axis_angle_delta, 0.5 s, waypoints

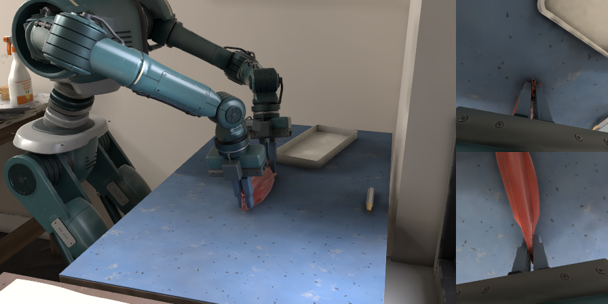R 488 -235 19, 15 21 -97, 99 -2 15, 6. L 490 -29 20, 15 -23 -96, 99 3 15, 6. Base. Camera 760 -1237 475, -28 91 -32, 95 30 1

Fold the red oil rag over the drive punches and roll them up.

right position: 0.2 0.1 -0.1; rotation: -0.05 0.99 0.11 6.7; gripper: 0.4
left position: 0.1 -0.3 -0.1; rotation: 0.04 0.99 -0.11 6.5; gripper: 0.5
base: 0.0 0.0 0.0
